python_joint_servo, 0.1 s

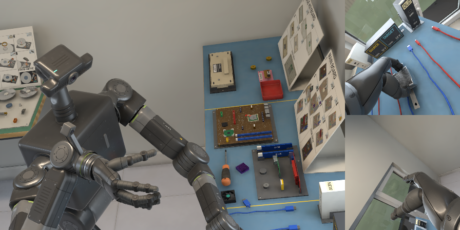R joints 94 61 -43 129 -140 90 -33, 457 -268 651, 87 49 1, 49 -87 -5, 96, tips 15 -12 123, 21 106 124, 4 106 125, -13 107 122, -28 104 102. L joints 52 -2 -62 60 7 -81 78, 575 -6 28, 0 -1 -100, -91 -41 0, 53, tips 15 -12 125, 24 -79 125, 7 -80 125, -10 -40 60, -21 -40 54. Torso joints 352. Base. Camera 994 -981 1435, -44 68 -59, 89 43 -16
right.servo_j([1.637, 1.069, -0.752, 2.254, -2.446, 1.569, -0.570])
right.gripper.move(0.096)
right.move_thumb(0.015, -0.012, 0.123)
right.move_index(0.021, 0.106, 0.124)
right.move_middle(0.004, 0.106, 0.125)
right.move_ring(-0.013, 0.107, 0.122)
right.move_little(-0.028, 0.104, 0.102)
left.servo_j([0.900, -0.027, -1.089, 1.047, 0.125, -1.421, 1.362])
left.gripper.move(0.053)
left.move_thumb(0.015, -0.012, 0.125)
left.move_index(0.024, -0.079, 0.125)
left.move_middle(0.007, -0.080, 0.125)
left.move_ring(-0.010, -0.040, 0.060)
left.move_little(-0.021, -0.040, 0.054)
torso.move(0.352)
base.move(0.000, 0.000, 0.000)

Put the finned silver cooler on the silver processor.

left.servo_j([0.901, -0.027, -1.090, 1.048, 0.126, -1.422, 1.363])
left.gripper.move(0.038)
left.move_thumb(0.016, -0.033, 0.122)
left.move_index(0.023, -0.068, 0.124)
left.move_middle(0.006, -0.069, 0.123)
left.move_ring(-0.010, -0.041, 0.057)
left.move_little(-0.021, -0.041, 0.052)
